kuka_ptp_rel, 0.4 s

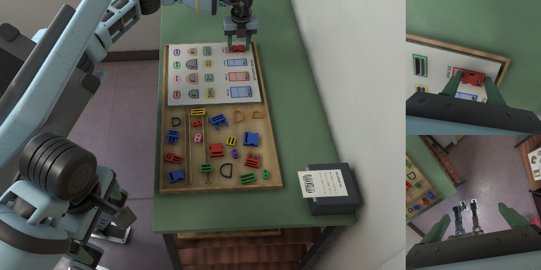R joints 161 40 -83 106 -52 109 -105, 396 -173 311, 0 0 -100, 0 -100 0, 110. L joints 143 78 -111 70 -85 88 100, 477 648 38, 1 -1 -100, 95 32 0, 52. Torso joints 296. Base. Camera 641 -337 907, -17 55 -82, 96 27 -2

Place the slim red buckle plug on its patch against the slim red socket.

L: PTP_REL {A1 4.32, A2 -0.29, A3 -3.63, A4 0.24, A5 0.68, A6 0.87, A7 -0.26}
